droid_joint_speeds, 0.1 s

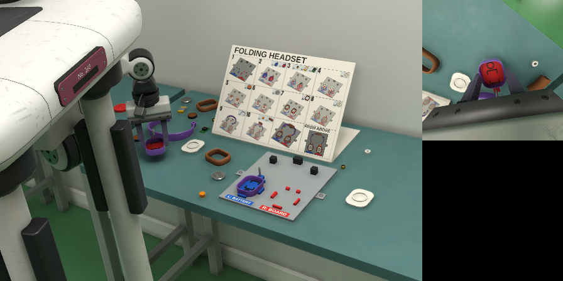R joints -64 106 97 132 82 74 -89, 600 -4 784, 0 0 -100, -41 91 0, 50. Torso joints 524. Base. Camera -642 -601 1546, 82 29 -49, 27 -96 -10

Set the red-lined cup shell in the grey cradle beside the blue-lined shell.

[0.43, 0.12, -0.25, 0.12, -0.30, 0.12, -0.16, 0.59, -0.001, 0.000, 0.000, 0.00]
